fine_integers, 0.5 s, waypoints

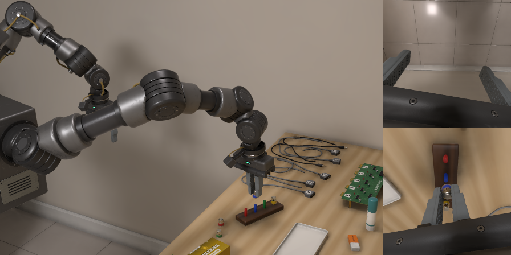R 519 -639 86, 9 0 -100, 0 100 0, 14. L 456 -35 122, 0 0 -100, 0 100 0, 110. Camera -609 -1456 884, 67 63 -39, 67 -74 -3
51880,-63932,8605,18,30538,-47,1429,45592,-3497,12180,3,-31412,-11,11000

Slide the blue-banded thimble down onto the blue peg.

51746,-64151,4987,17,30538,-44,723,45586,-3480,12179,4,-31417,-4,11000
